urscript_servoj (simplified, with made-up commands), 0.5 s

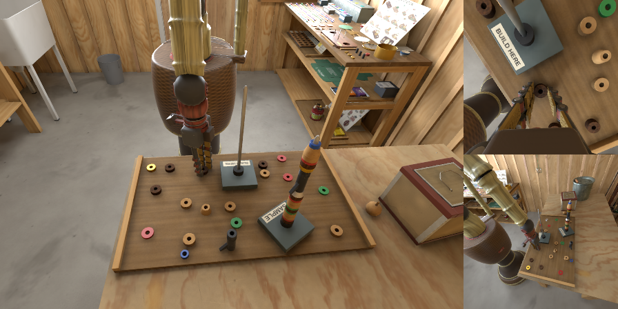R joints -17 20 39 100 11 20 -73, 490 164 36, 0 7 -100, 98 -17 -1, 30. Torso joints 265. Camera 1018 332 622, -72 -10 -69, -18 98 4
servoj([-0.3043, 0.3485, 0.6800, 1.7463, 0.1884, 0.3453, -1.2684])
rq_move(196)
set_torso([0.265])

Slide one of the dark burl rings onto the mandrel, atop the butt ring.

servoj([-0.3235, 0.1779, 0.5871, 1.8271, 0.1247, 0.5240, -1.1797])
rq_move(205)
